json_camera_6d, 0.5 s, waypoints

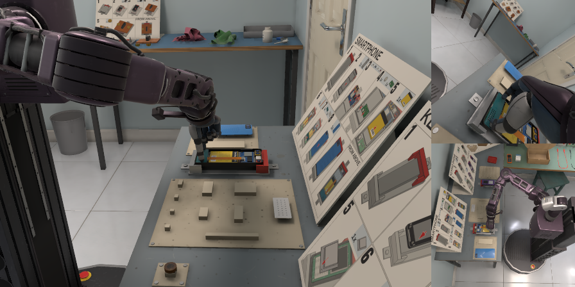R -30 17 920, 10 90 42, 7 -42 90, 28, tips 12 10 104, 12 66 105, 5 36 63, -8 34 56, -18 33 50. Base. Camera 1234, -4 -91 -41
{"arm": {"position": [-0.030, 0.017, 0.920], "rotation": [-0.993, 0.060, 0.104, 0.069, -0.423, 0.904], "gripper": 0.028, "thumb": [0.012, 0.010, 0.104], "index": [0.012, 0.066, 0.105], "middle": [0.005, 0.036, 0.063], "ring": [-0.008, 0.034, 0.056], "little": [-0.018, 0.033, 0.050]}, "base": [0.000, 0.000, 0.000]}

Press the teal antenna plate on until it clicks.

{"arm": {"position": [-0.031, 0.023, 0.921], "rotation": [-0.994, 0.052, 0.100, 0.069, -0.418, 0.906], "gripper": 0.033, "thumb": [0.013, 0.008, 0.105], "index": [0.013, 0.072, 0.105], "middle": [0.005, 0.036, 0.063], "ring": [-0.008, 0.034, 0.056], "little": [-0.018, 0.033, 0.051]}, "base": [0.000, 0.000, 0.000]}
